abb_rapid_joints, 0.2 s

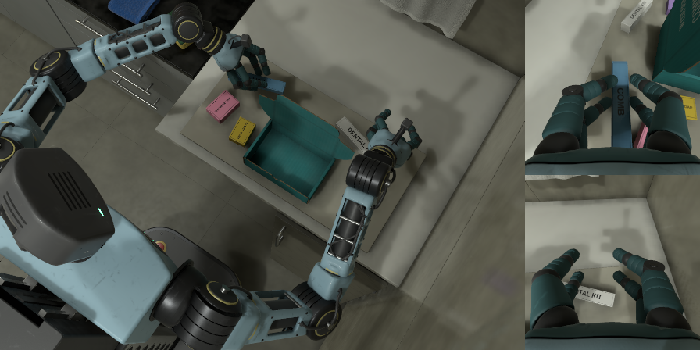R joints 25 34 -5 107 25 -75 106, 625 -350 963, 79 -6 -60, -7 -100 2, 44, tips 19 -52 131, 19 8 131, -19 8 131, -19 -52 132. L joints 59 27 -56 78 88 -59 50, 597 6 908, 22 -73 -65, -96 -29 -1, 15, tips 19 30 131, 19 -1 127, -19 -8 129, -19 33 131. Torso joints 643. Base. Camera 102 -327 2045, 24 16 -96, 56 -83 0
T_ROB_R: MoveAbsJ [25.4,34.4,-4.6,106.8,24.9,-75.4,106.0], vmax, fine, tool0;
T_ROB_R: g_MoveTo 44.0;
T_ROB_R: Set_thumb [18.6,-51.9,131.4];
T_ROB_R: Set_index [18.6,8.3,131.4];
T_ROB_R: Set_middle [-18.6,8.3,131.4];
T_ROB_R: Set_ring [-18.6,-52.4,131.6];
T_ROB_L: MoveAbsJ [58.8,27.1,-56.1,77.6,88.2,-59.1,50.1], vmax, fine, tool0;
T_ROB_L: g_MoveTo 15.2;
T_ROB_L: Set_thumb [18.6,30.3,131.2];
T_ROB_L: Set_index [18.6,-1.0,126.9];
T_ROB_L: Set_middle [-18.6,-7.7,128.9];
T_ROB_L: Set_ring [-18.6,32.6,131.1];
Set_torso [642.6];
Set_base [0.0,0.0,0.0];

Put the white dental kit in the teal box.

T_ROB_R: MoveAbsJ [23.6,37.0,-2.4,104.0,38.7,-70.5,92.5], vmax, fine, tool0;
T_ROB_R: g_MoveTo 43.6;
T_ROB_R: Set_thumb [18.6,-52.6,131.4];
T_ROB_R: Set_index [18.6,8.4,131.4];
T_ROB_R: Set_middle [-18.6,8.4,131.4];
T_ROB_R: Set_ring [-18.6,-52.9,131.6];
T_ROB_L: MoveAbsJ [55.1,36.7,-51.2,85.5,93.6,-61.4,47.0], vmax, fine, tool0;
T_ROB_L: Set_thumb [18.6,30.2,131.2];
T_ROB_L: Set_index [18.6,-0.9,127.0];
T_ROB_L: Set_middle [-18.6,-3.3,126.9];
T_ROB_L: Set_ring [-18.6,27.7,130.3];
